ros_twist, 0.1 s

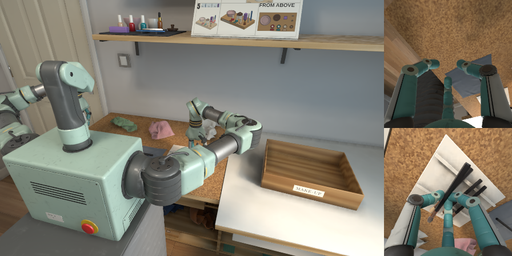R 510 -187 61, -1 0 -100, -15 99 0, 5, tips 0 -17 147, 6 4 146, -6 4 145. L 429 369 171, 1 0 -100, 100 0 1, 40, tips 0 28 147, 24 -14 146, -24 -14 146. Base. Camera -337 -390 666, 85 22 -47, 26 -97 1

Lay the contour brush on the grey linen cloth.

right_twist: {linear: {x: -0.012, y: 0.129, z: 0.021}, angular: {x: 0.00, y: -0.01, z: 0.70}}
right_gripper: {position: 0.000}
right_thumb: {thumb_x: 0.000, thumb_y: 0.000, thumb_z: 0.000}
right_index: {index_x: 0.000, index_y: 0.000, index_z: 0.000}
right_middle: {middle_x: 0.000, middle_y: 0.000, middle_z: 0.000}
left_twist: {linear: {x: 0.000, y: 0.000, z: 0.000}, angular: {x: 0.00, y: 0.00, z: 0.00}}
left_gripper: {position: 0.040}
left_thumb: {thumb_x: 0.000, thumb_y: 0.000, thumb_z: 0.000}
left_index: {index_x: 0.000, index_y: 0.000, index_z: 0.000}
left_middle: {middle_x: 0.000, middle_y: 0.000, middle_z: 0.000}
cmd_vel: {linear: {x: 0.000, y: 0.000}, angular: {z: 0.00}}
